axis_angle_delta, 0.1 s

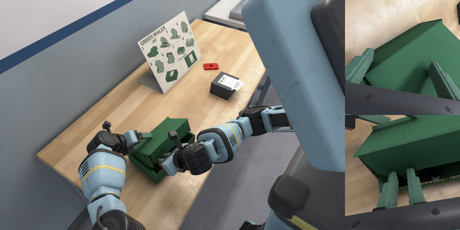R 451 59 116, 67 1 -74, 0 -100 -1, 16. L 586 53 95, 1 -72 -70, -53 -60 60, 90. Base. Camera 150 348 834, 44 -49 -75, -75 -66 0

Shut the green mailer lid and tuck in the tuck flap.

right position: 0.0 0.0 -1.1; rotation: 0.10 -0.82 -0.56 0.1
left position: -0.1 -0.1 -1.1; rotation: 0.86 0.34 -0.37 0.7; gripper: 9.0
base: 0.0 0.0 0.0
